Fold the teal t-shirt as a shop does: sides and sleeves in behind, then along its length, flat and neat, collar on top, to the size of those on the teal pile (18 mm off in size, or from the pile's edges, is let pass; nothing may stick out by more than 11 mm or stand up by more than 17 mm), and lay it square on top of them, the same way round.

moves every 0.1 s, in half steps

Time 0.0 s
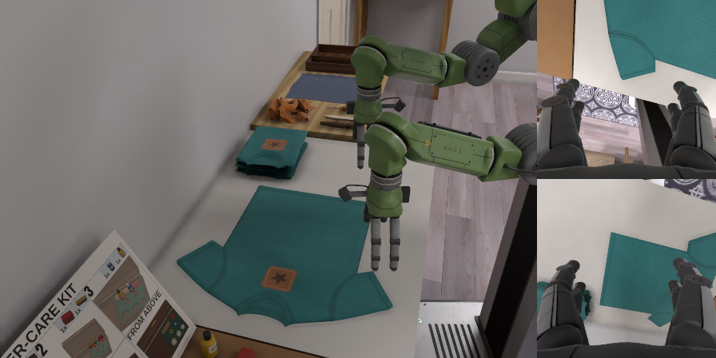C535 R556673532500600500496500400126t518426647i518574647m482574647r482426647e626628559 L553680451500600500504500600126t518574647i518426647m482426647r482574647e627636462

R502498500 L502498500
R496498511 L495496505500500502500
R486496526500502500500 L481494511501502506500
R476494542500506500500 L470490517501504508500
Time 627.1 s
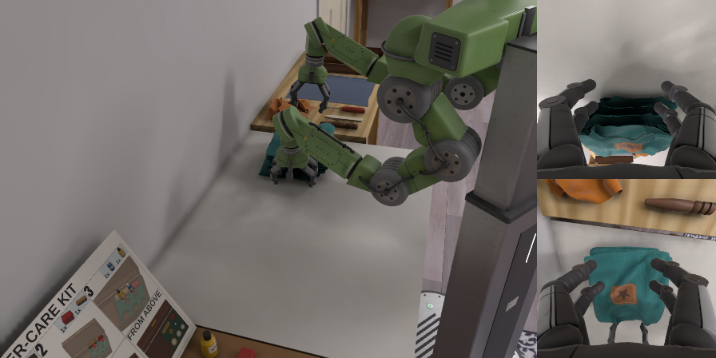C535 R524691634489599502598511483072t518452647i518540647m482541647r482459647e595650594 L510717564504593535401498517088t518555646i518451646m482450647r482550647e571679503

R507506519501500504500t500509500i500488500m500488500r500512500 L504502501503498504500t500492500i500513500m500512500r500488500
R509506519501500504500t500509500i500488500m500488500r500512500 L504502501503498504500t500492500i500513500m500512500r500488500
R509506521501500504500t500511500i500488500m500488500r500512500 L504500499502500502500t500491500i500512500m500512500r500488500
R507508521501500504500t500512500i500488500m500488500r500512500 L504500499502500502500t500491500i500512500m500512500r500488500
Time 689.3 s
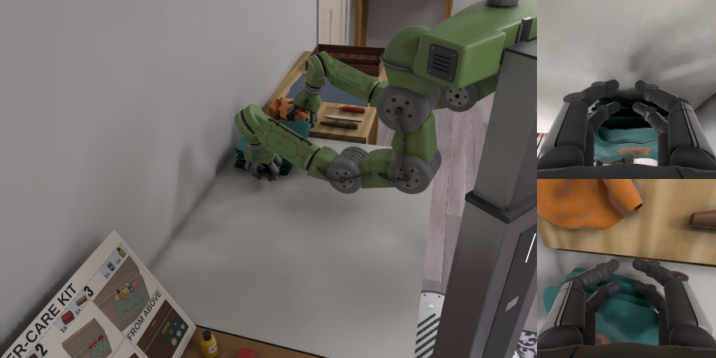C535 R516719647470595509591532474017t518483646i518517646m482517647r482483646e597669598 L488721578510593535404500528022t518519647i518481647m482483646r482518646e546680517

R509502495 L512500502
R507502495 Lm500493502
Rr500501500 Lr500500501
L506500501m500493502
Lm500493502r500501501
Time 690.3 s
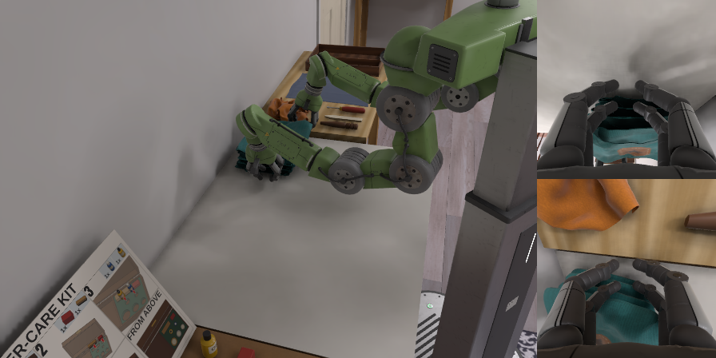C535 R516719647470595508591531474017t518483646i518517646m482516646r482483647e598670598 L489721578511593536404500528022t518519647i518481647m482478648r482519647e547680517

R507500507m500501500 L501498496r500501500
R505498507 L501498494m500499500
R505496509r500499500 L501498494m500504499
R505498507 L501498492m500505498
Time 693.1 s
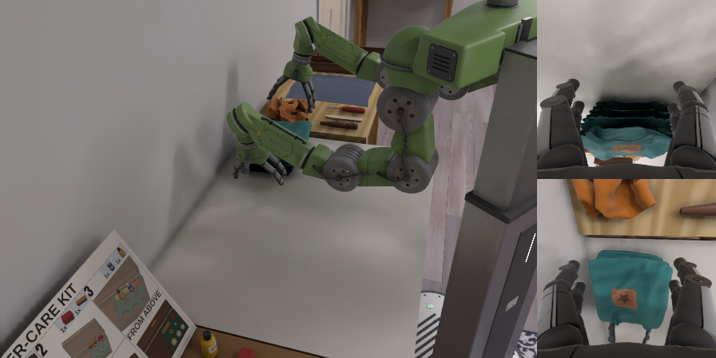C535 R509690644477597507593523472126t518426647i518574647m482574647r482426647e588649600 L482717572510594533404500528126t518574647i518426646m482426647r482574646e543677517

R493484481499500496500 L498494498
R493486481 L498492500
R493486483500500498500 L498494500
R494488485 L498494500
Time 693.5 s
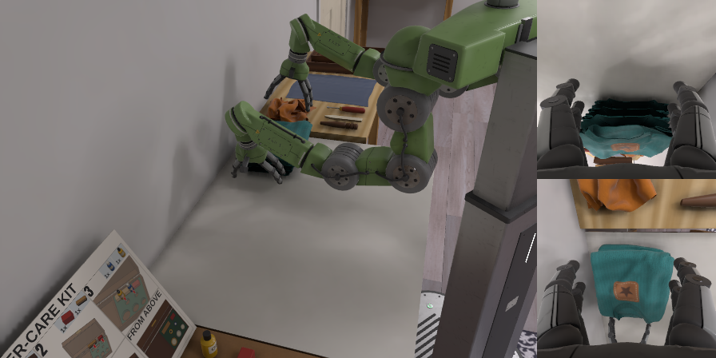C535 R507688640480598506594521472126t518426647i518574647m482574647r482426647e585645598 L481716572510594533404500528126t518574647i518426646m482426647r482574646e542677517

R496490486498500498500 L498496498
R498492490
L502498500
hold
hold
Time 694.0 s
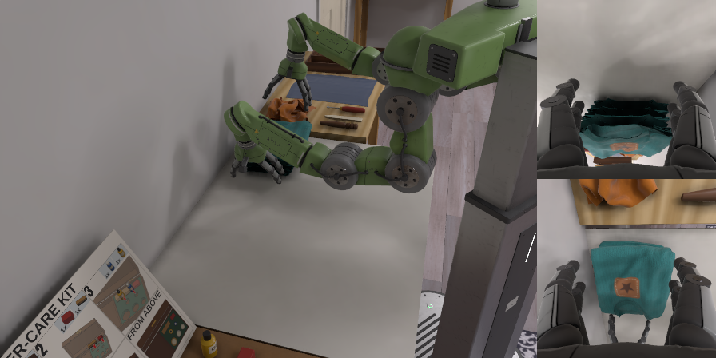C535 R506687638480598505594520472126t518426647i518574647m482574647r482426647e584643598 L481716572510594533404500528126t518574647i518426646m482426647r482574646e542676517

hold
hold
hold
R502500500
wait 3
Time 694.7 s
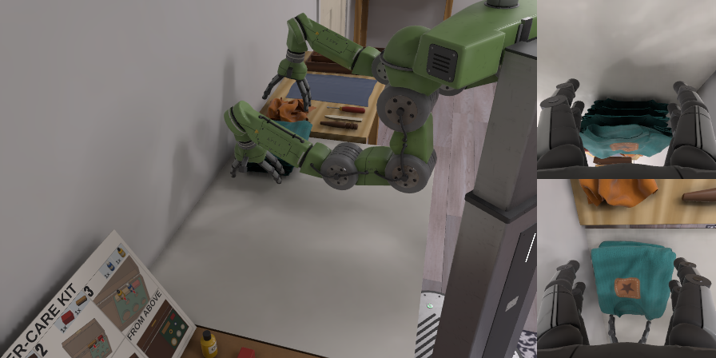C535 R506687639480598505594520472126t518426647i518574647m482574647r482426647e584643598 L481716572510594533404500528126t518574647i518426646m482426647r482574646e542676517

R508498497t500506500i500494500m500494500r500506500
R511500494500500498500t500511500i500488500m500489500r500511500
R513502494499500496500t500511500i500489500m500489500r500511500
R513504494499500496500t500509499i500489499m500490499r500510499
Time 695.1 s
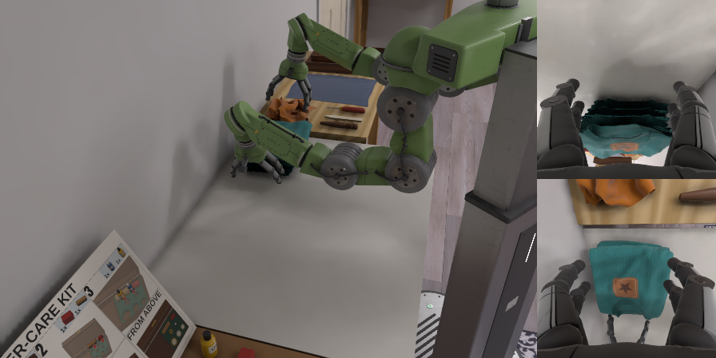C535 R507687638482598505594519472112t518436647i518564647m482564647r482436647e584643597 L481716572510594533404500528126t518574647i518426646m482426647r482574646e542676517

R515506492499500494500t500507499i500489499m500490499r500510499
R515506492499500494500t500506500i500489500m500490500r500511500
R515506492499500494500t500505500i500488500m500489500r500512500
R517508491497500494500t500506500i500487500m500488500r500512500
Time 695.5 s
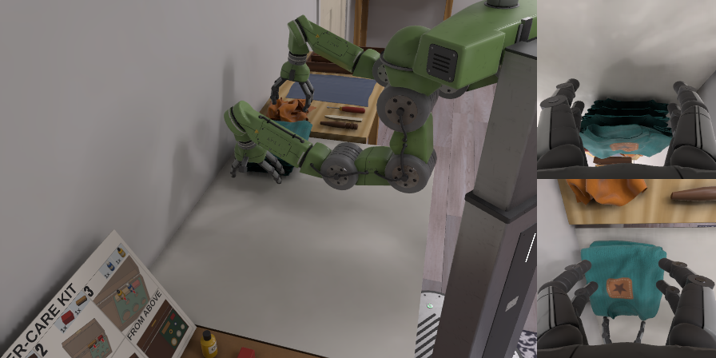C535 R510689636486599505595515472091t518444647i518551647m482552647r482448647e585644597 L481716572510594533404500528126t518574647i518426646m482426647r482574646e542676517

R517508491497500494500t500507500i500488500m500489500r500512500
R515508494499500494500t500508500i500488500m500489500r500512500
R513510492499500494500t500509500i500488500m500488500r500512500
R513512492499500494500t500509500i500488500m500488500r500512500
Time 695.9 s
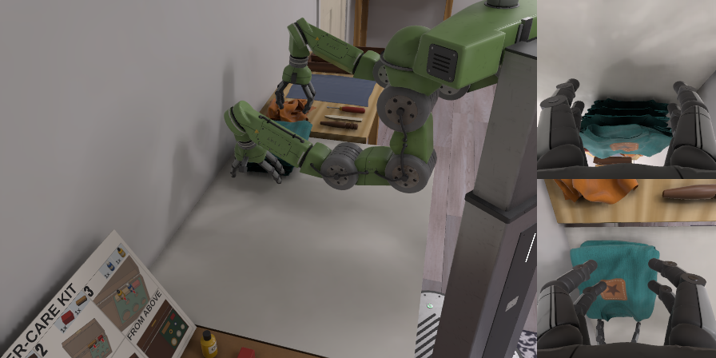C535 R512691635490599503595510472067t518453647i518537647m482539647r482462647e585645596 L481716572510594533404500528126t518574647i518426646m482426647r482574646e542676517

R511512494499500494500t500509500i500488500m500488500r500512500
R511512494t500510500i500488500m500488500r500512500
R511512494t500512500i500488500m500487500r500512500
R511512494t500512500i500495500m500488500r500507500
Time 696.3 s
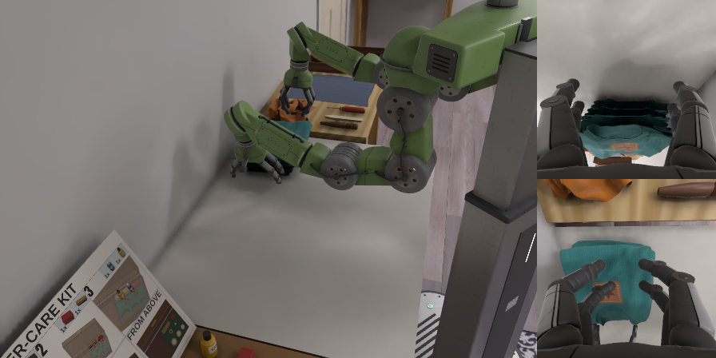C535 R514695634493600503596507472041t518465647i518523647m482525647r482476647e585647596 L481716572510594533404500528126t518574647i518426646m482426647r482574646e542676517

R509512495t500512500i500495500m500494500r500505500
R507512495t500512500i500497500m500496500r500504500
R506512497t500503499i500494498m500494498r500506498
R506512497t500513495i500477491m500478491r500523491
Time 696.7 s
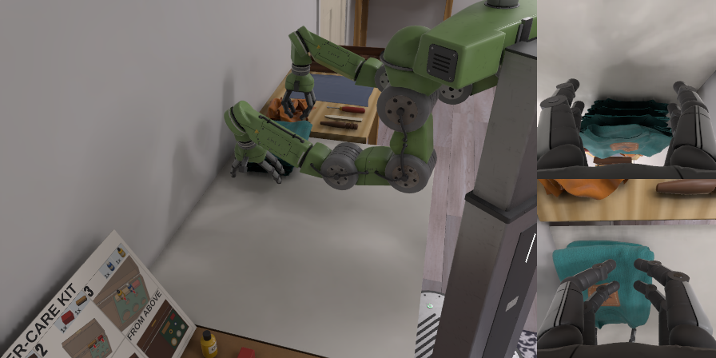C535 R515698633493600503596507472023t518479646i518518646m482517647r482482647e586650595 L481716572510594533404500528126t518574647i518426646m482426647r482574646e542676517

R506508497t500504500i500499500m500499500r500501500
R506506497t500508498i500492497m500491497r500508497
Rt500515494i500484492m500483491r500517491
Rt500498502i500507503m500508503r500493503
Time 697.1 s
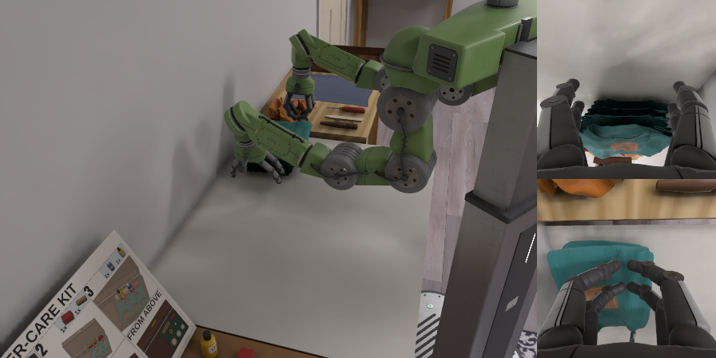C535 R515699633493600503596507472000t518489643i518505642m482506643r482493643e587651595 L481716572510594533404500528126t518574647i518426646m482426647r482574646e542676517

Ri500512505m500511504
hold
Rt500499501i500505502m500504501r500496501
R506500497
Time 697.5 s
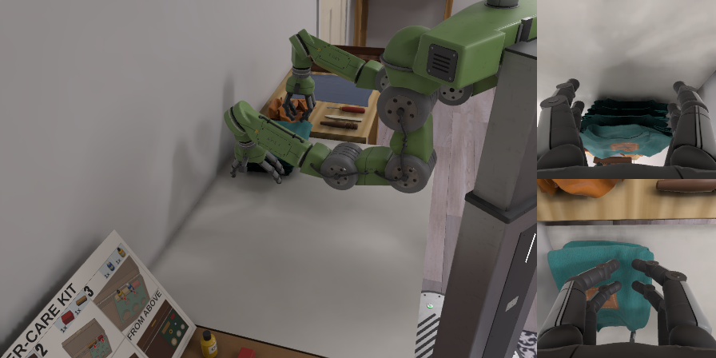C535 R515699633493600503596507472016t518483647i518516647m482515647r482484647e587651595 L481716572510594533404500528126t518574647i518426646m482426647r482574646e542676517

R507500493
R506502489498500500500
R506502489
R507502491
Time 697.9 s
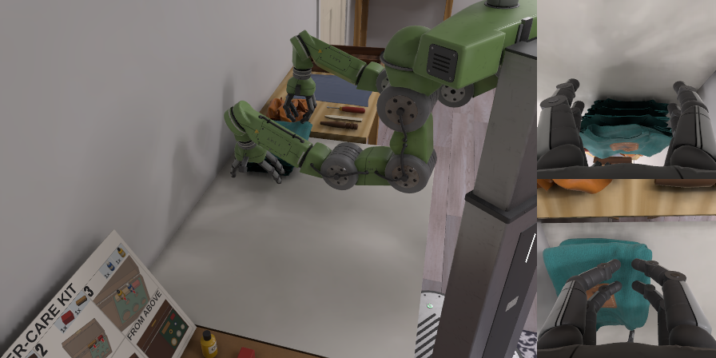C535 R516700631493600502596507472014t518485647i518515647m482515646r482485646e587653594 L481716572510594533404500528126t518574647i518426646m482426647r482574646e542676517

R507504491
R505504493
R504506497
R504506499
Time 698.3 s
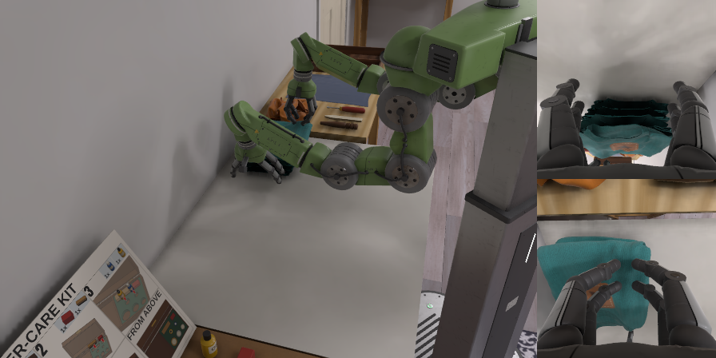C535 R516701630493600502596507472014t518485647i518515647m482515646r482485646e588655593 L481716572510594533404500528126t518574647i518426646m482426647r482574646e542676517

R504508499
R504510499
R504510499
R504510499
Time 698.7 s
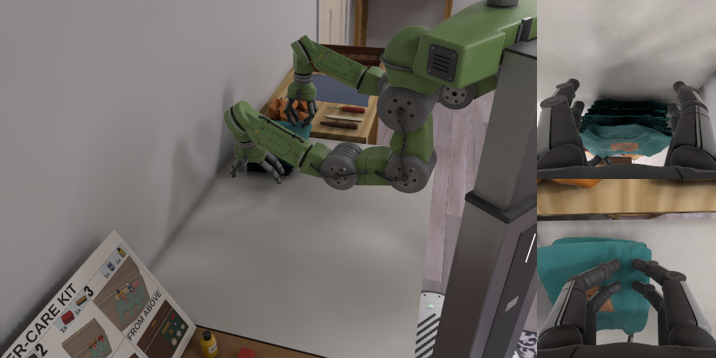C535 R517704630493600502596507472014t518485647i518515647m482515646r482485646e588656593 L481716572510594533404500528126t518574647i518426646m482426647r482574646e542676517

R504510497
R502508500
R502508500500500500500
R504508499
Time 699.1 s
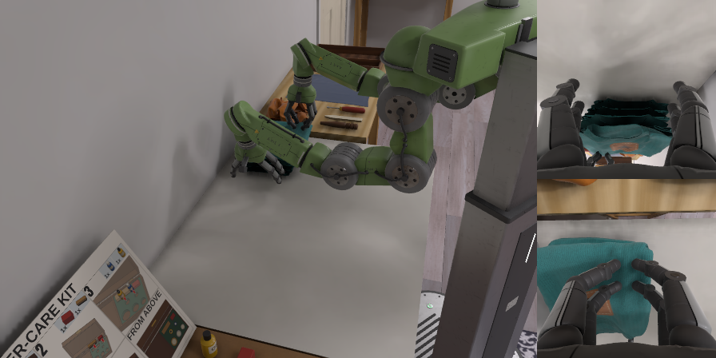C535 R516706630493600502596507472014t518485647i518515647m482515646r482485646e588657593 L481716572510594533404500528126t518574647i518426646m482426647r482574646e542676517

R504510497
R504510499
R504508499
R504506499
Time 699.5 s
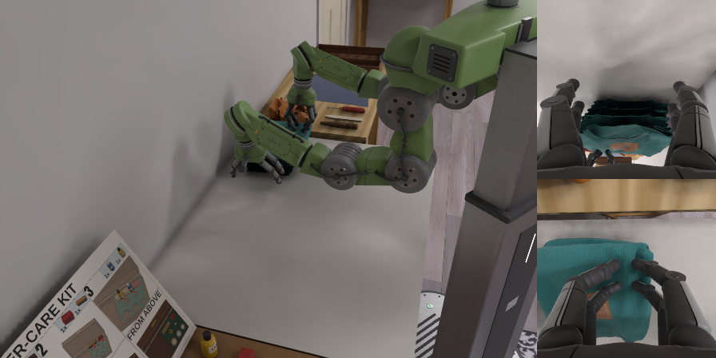C535 R517708630493600502596507472013t518485647i518515647m482515646r482485646e588658593 L481716572510594533404500528126t518574647i518426646m482426647r482574646e542676517

hold
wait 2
R504500499i500501500m500500501
R504498499
R504496499
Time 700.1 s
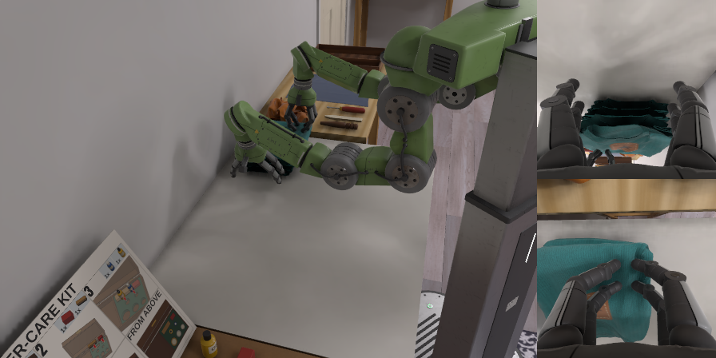C535 R517708630493600502596507472013t518485647i518515646m482515647r482485646e588658593 L481716572510594533404500528126t518574647i518426646m482426647r482574646e542676517

R502494500
R502494500i500501501
R504492497
R504488497i500501501
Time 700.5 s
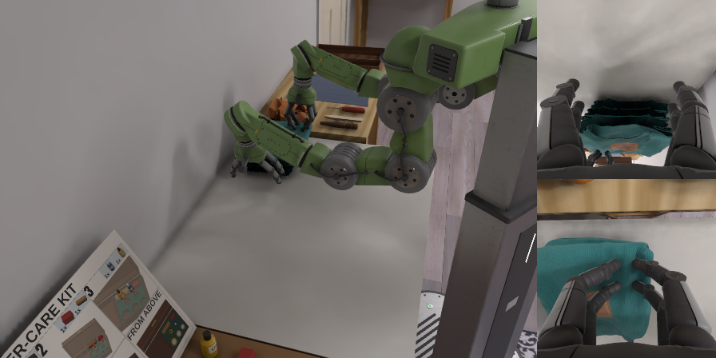C535 R517707630493600502596507471014t518485647i518515647m482515647r482485646e588657593 L481716572510594533404500528126t518574647i518426646m482426647r482574646e542676517

R504486499
R504486499
R504486499i500499499
R502482500
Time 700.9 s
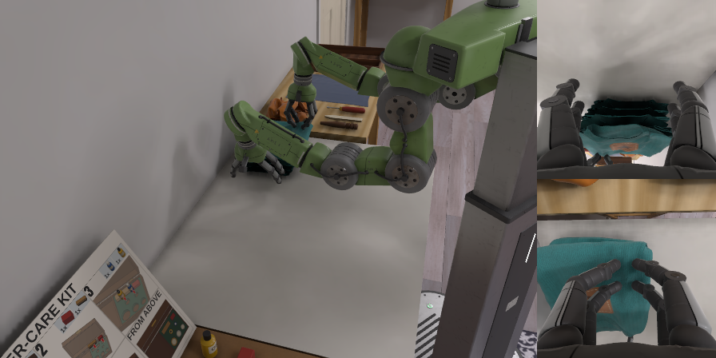C535 R517704630493600502596507472014t518485647i518515647m482515647r482485646e588656593 L481716572510594533404500528126t518574647i518426646m482426647r482574646e542676517

R502480500
R504482499t500497500i500503500m500503499r500497500
R504480499500500502500t500492500i500509500m500508499r500492500
R500478502501500504500t500487500i500514500m500514499r500487500
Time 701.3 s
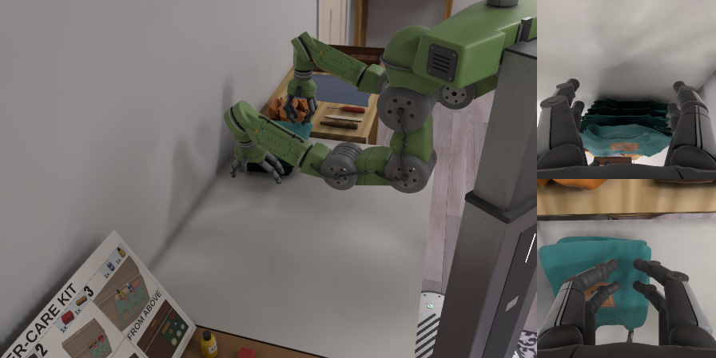C535 R516700630492600502596508472023t518480647i518519646m482519646r482481646e588654593 L481716572510594533404500528126t518574647i518426646m482426647r482574646e542676517

R498476502501500506500t500483500i500517500m500517500r500483500
R495476505503500506500t500482500i500519500m500519500r500481500
R493476505503500504500t500482500i500519500m500519500r500481500
R491474505501500506500t500482500i500519500m500519500r500481500
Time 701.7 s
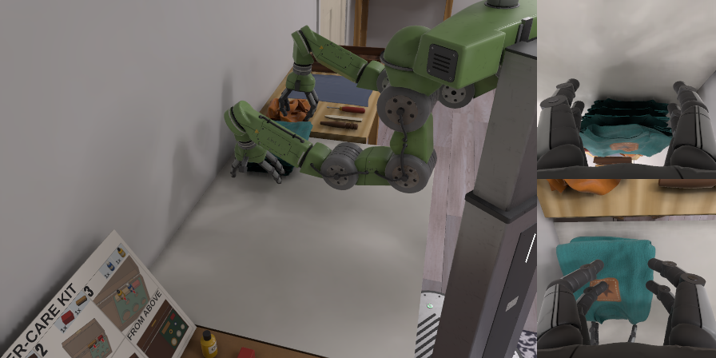C535 R514695631489599503595512472066t518458647i518541647m482540646r482459647e588653594 L481716572510594533404500528126t518574647i518426646m482426647r482574646e542676517

R491476507501500506500t500482500i500519500m500519500r500481500
R489476508t500482500i500519500m500519500r500481500
R491476507501500504500t500481500i500519500m500519500r500481500
R491476507t500483500i500519500m500519500r500481500
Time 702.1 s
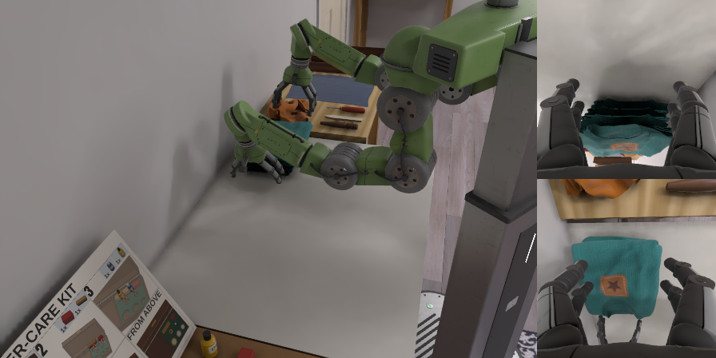C535 R511690633486599504595515472113t518435647i518564647m482564647r482436647e586649595 L481716572510594533404500528126t518574647i518426646m482426647r482574646e542676517

R493480505503500504500t500490501
R495482505503500504500t500493500
R496486503t500498499
R498490502500500502500t500499499
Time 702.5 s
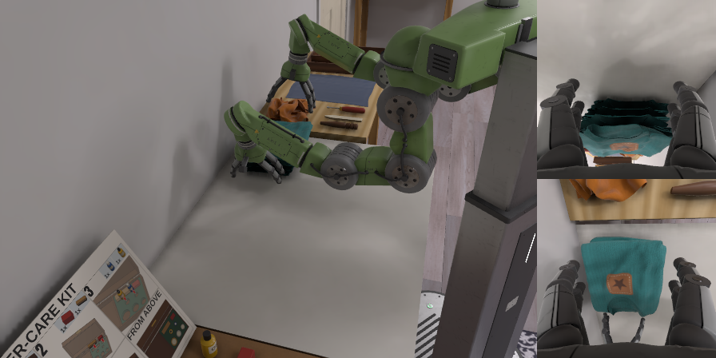C535 R509687634484599505595517472126t518426647i518574647m482574647r482426647e585646595 L481716572510594533404500528126t518574647i518426646m482426647r482574646e542676517

R500494500
hold
R504498499
hold
L502496500
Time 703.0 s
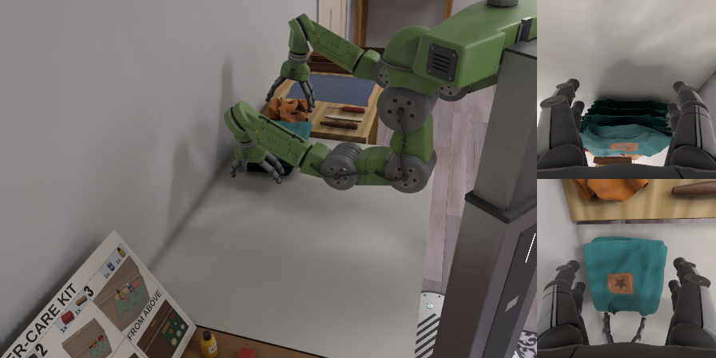C535 R509687634484599505594517472126t518426647i518574647m482574647r482426647e585645596 L481716572510594533404500528126t518574647i518426646m482426647r482574646e542676517

R506496497 L502492498
R508494497 L502490498
R507494495 L499488496
R509492493500500502500 L497484496
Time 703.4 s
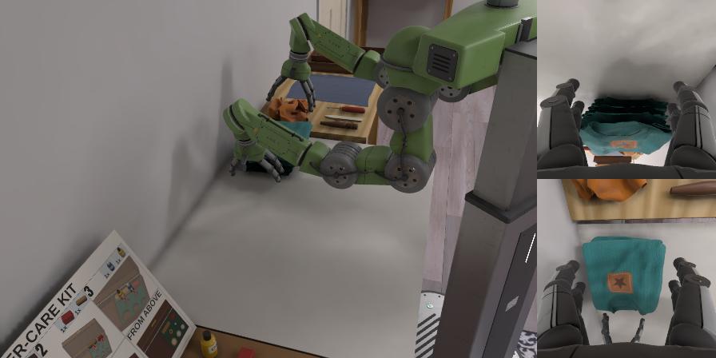C535 R510686634483598505594517472126t518426647i518574647m482574647r482426647e585646595 L480714571510594533404500528126t518574647i518426646m482426647r482574646e541675517

R509492493 L497480496
R511492492 L497478496
R511490492 L498476498
R513490490 L496474499
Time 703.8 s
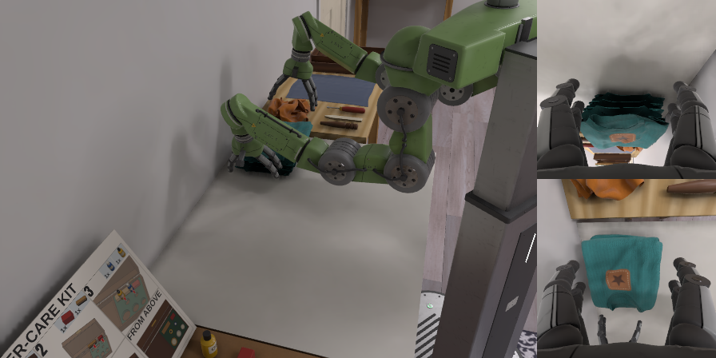C535 R511684632483598505594518472126t518426647i518574647m482574647r482426647e586648594 L479710571510594533404500528126t518574647i518426646m482426647r482574646e540673517

R513488490 L496472499
R512488488500500502500 L496472499
R512488488 L496470501
R515488490 L496470501498500502500
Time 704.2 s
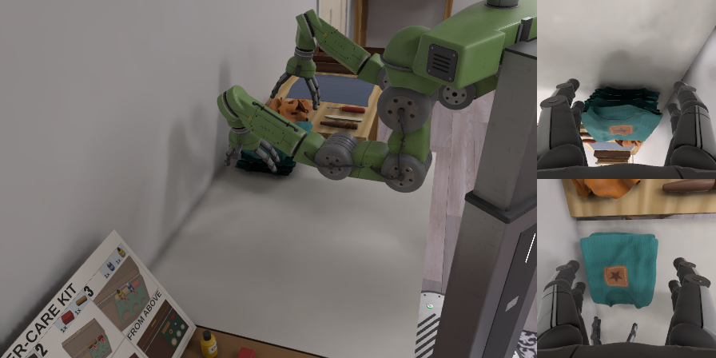C535 R513682630482598505594519472126t518426647i518574647m482574647r482426647e588649593 L478704571510594533404500528126t518574647i518426646m482426647r482574646e538669518

R515488490 L496470503496500503500
R513488490 L497468505492500501500
R512488488500500502500 L497468505492500501500
R513488490 L497468505492500503500
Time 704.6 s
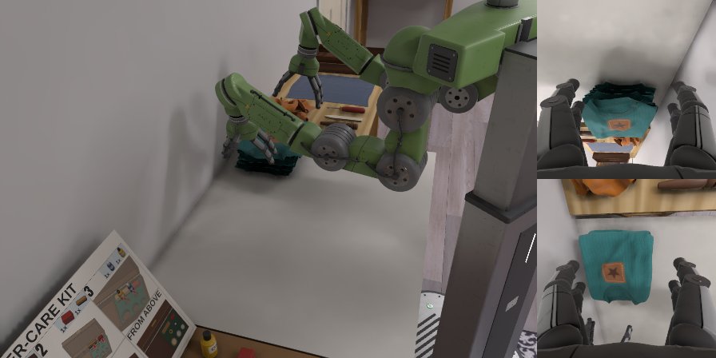C535 R515680628481598506594520472126t518426647i518574647m482574647r482426647e590650592 L476697571509596528404500528126t518574647i518426646m482426647r482574646e536664520

R513488490 L497470507492500503500
R515488490 L497470509492500503500
R513490490 L497472509492500503500
R511490490 L497472509492500503500
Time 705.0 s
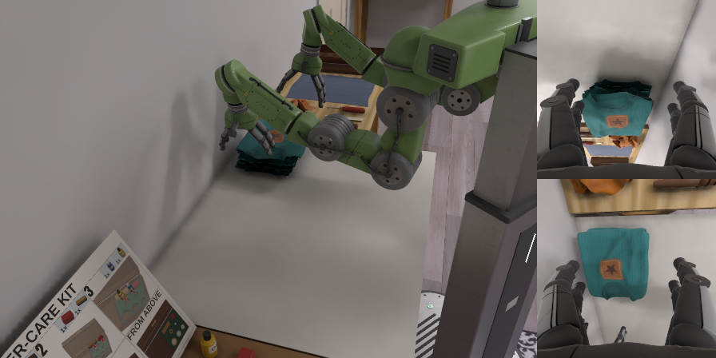C535 R517677626481598506594520472126t518426647i518574647m482574647r482426647e591651590 L475691573506597523404500528126t518574647i518426646m482426647r482574646e534658523

R511490492500500502500 L499474508492500503500
R511490492 L499476508494500503500
R511492492 L501478508494500503500
R509492493 L501480508
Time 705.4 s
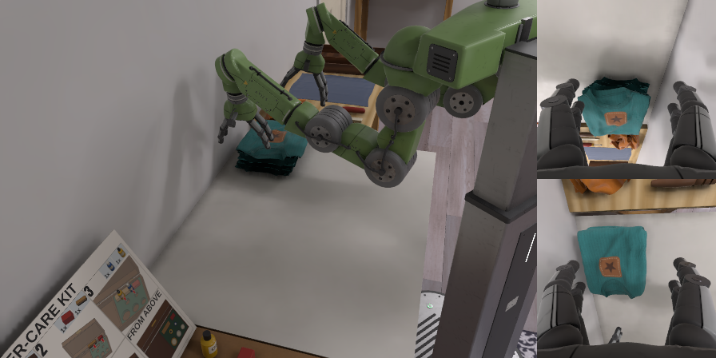C535 R519676624480598506594521472126t518426647i518574647m482574647r482426647e592651589 L474687575505598518404500528126t518574647i518426646m482426647r482574646e533654526

R509494495 L501484506496500501500
R508494497 L501488504
hold
R504498497
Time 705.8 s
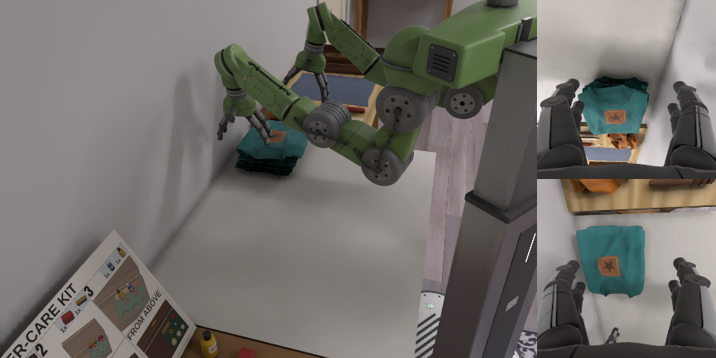C535 R520675624480598506594521472126t518426647i518574647m482574647r482426647e593651589 L474685576505599516404500528126t518574647i518426646m482426647r482574646e532651527

hold
hold
R503498495500500502500 L502502498
R505498491503500506500 L499510496500502500500
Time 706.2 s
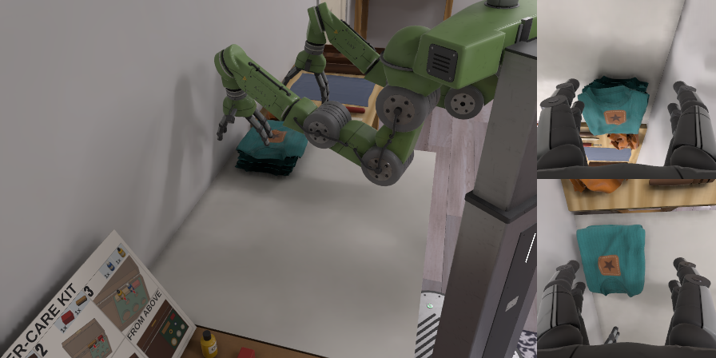C535 R520675623479598506594522472126t518426647i518574647m482574647r482426647e593651589 L473686576505598517404500529126t518574647i518426646m482426647r482574646e532651527

R504500487503500506500 L499514496500504500500
R504502485503500506500 L501514494500504500500e500506498
R504502485503500508500 L501514494502504500500e503502495
R504502485501500508500 L499518496502504500500
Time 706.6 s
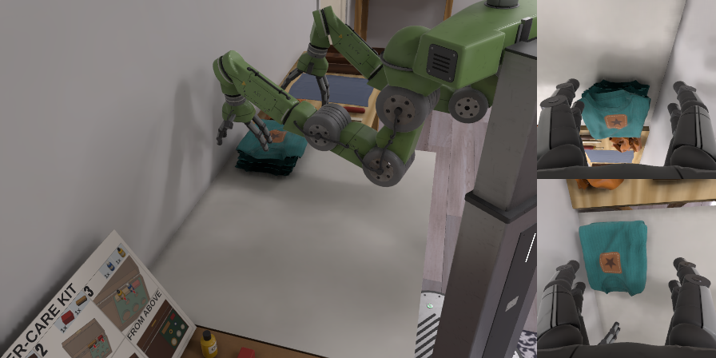C535 R520676620474596508592527473126t518426647i518574647m482574647r482426647e595656586 L473689575506598517405500531126t518574647i518426646m482426647r482574646e532653526

R504502483501500508500 L499520496502506500500
R502504484503500510500 L499520496502506500500
R502506484503502510500 L499522494502506500500
R503506481503502510500 L499522494502506500500
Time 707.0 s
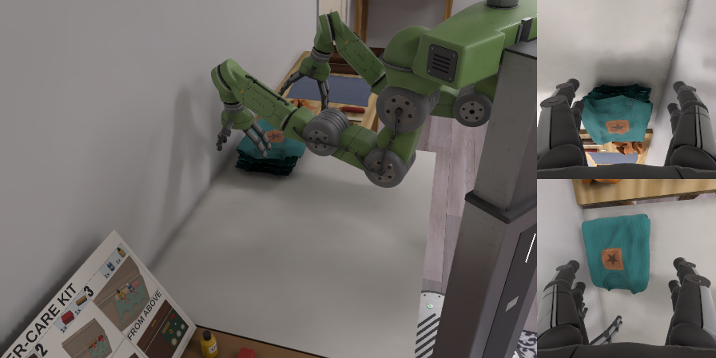C535 R519677616467594511590534473126t518426647i518574647m482574647r482426647e597661584 L472694574507598518407500536126t518574647i518426646m482426647r482574646e531656526

R503506479503500510500 L499522494502506500500
R503508481506500511500 L497522496502506500500
R501510482504500512500 L497524496502508500500
R501510480504500512500 L497524496502508500500
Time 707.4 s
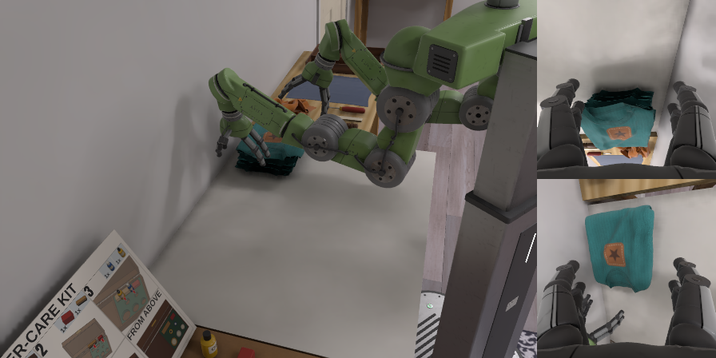C535 R519679612460590514587543474126t518426647i518574647m482574647r482426647e600668581 L471700573509598519409501541126t518574647i518426646m482426647r482574646e530659525

R501512480504500512500 L500526498502506500500
R501512482504502512500 L500526498502506500500
R501512482506502513500 L498524498502508500500
R499514482506500513500 L498524498502508500500
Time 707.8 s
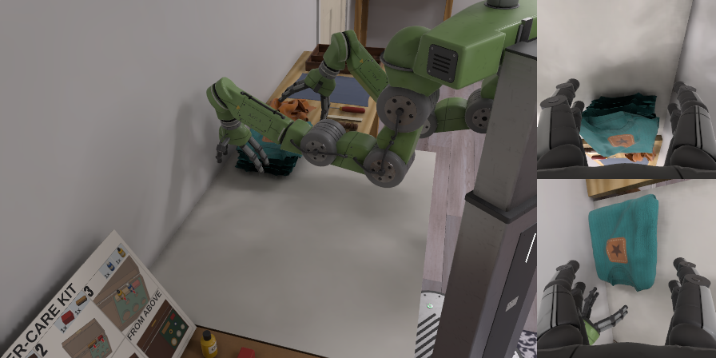C535 R518682608451586518582552475126t518426647i518574647m482574647r482426647e604676577 L470706573511597520411501546126t518574647i518426646m482426647r482574646e529663525

R499514480504500514500 L498526498502508500500
R499516482504500514500 L498524498502508500500
R500516484506500513500 L498524500
R499516482506502513500 L500526502500502502500
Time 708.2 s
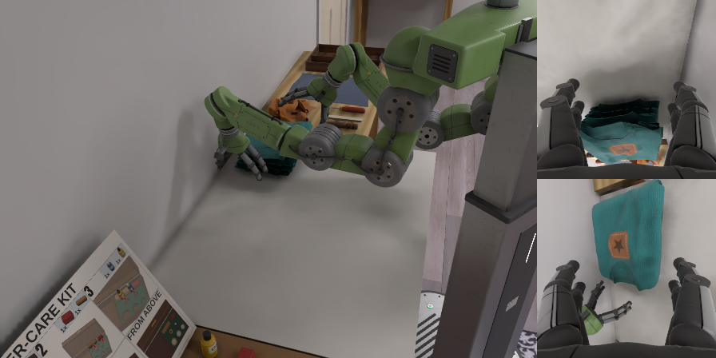C535 R517685605443580521576561477126t518426647i518574647m482574647r482426647e609683573 L469712573513597520413501550126t518574647i518426646m482426647r482574646e528666525

R500516484504502514500 L500526502
R502516484504500514500 L498526502
R500518484504500512500 L499526504500500500500
R498518486503500510500 L499524506
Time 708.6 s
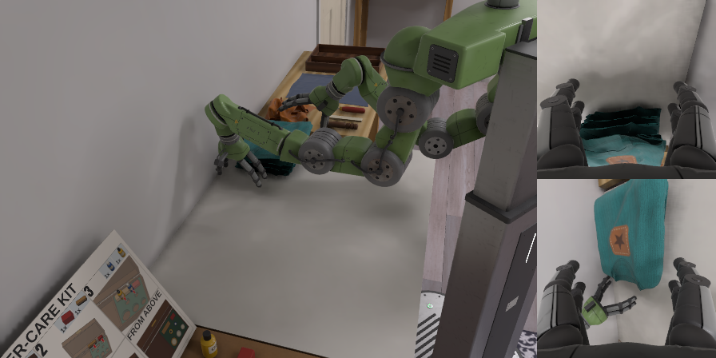C535 R516689601436573524570568478126t518426647i518574647m482574647r482426647e615689569 L468719574513597520414501550126t518574647i518426646m482426647r482574646e528669525

R498522486503500508500 L499522506
R496524486503500506500 L501518506
R496526486501500504500 L503512504
R494528489501500504500 L503508506
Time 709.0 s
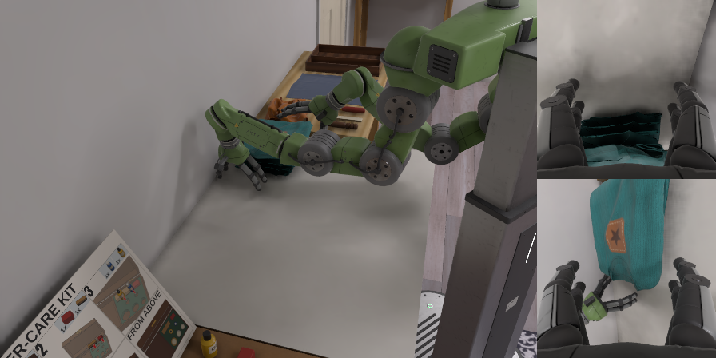C535 R515695598434571525568571479126t518426647i518574647m482574647r482426647e618693567 L468722575512597520414501550126t518574647i518426646m482426647r482574646e528671526

R495528491501500504500 L503504508
R493524491501500504500 L505502509
R493522493503500504500 L506502511
R493516495 L506502513
